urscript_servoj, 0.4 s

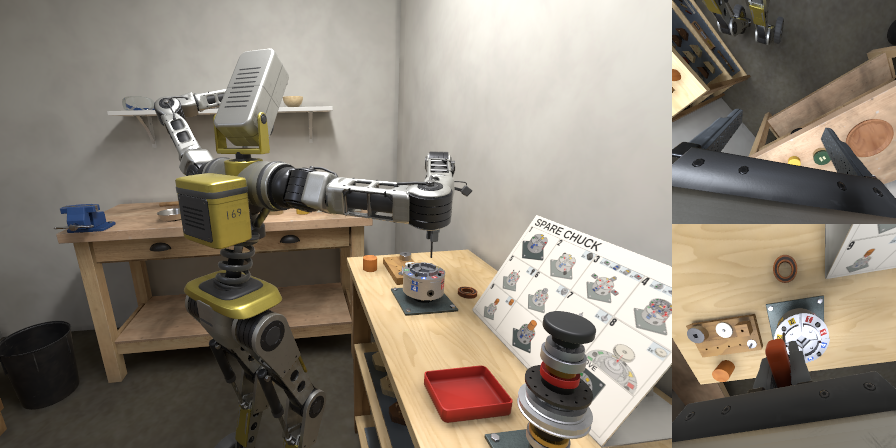R joints 64 84 -54 109 92 -101 -115, 359 -416 184, -2 1 -100, -64 -77 0, 15. L joints -3 131 29 102 136 -100 29, 331 316 410, 0 0 -100, 0 100 0, 110. Torso joints 437. Base. Camera -552 -799 509, 74 60 -28, 62 -78 -3
servoj([1.1183, 1.4693, -0.9457, 1.9060, 1.6072, -1.7653, -2.0155]) # right
rq_move(220) # right
servoj([-0.0546, 2.2925, 0.5147, 1.7803, 2.3804, -1.7487, 0.5043]) # left
rq_move(0) # left
set_torso([0.437])
set_base([0.000, 0.000, 0.0000])

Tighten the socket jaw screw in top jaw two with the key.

servoj([1.0632, 1.4864, -0.9707, 1.9162, 1.5889, -1.6851, -1.8138]) # right
rq_move(255) # right
servoj([-0.0551, 2.2935, 0.5151, 1.7802, 2.3808, -1.7484, 0.5045]) # left
set_base([0.000, 0.000, 0.0003])
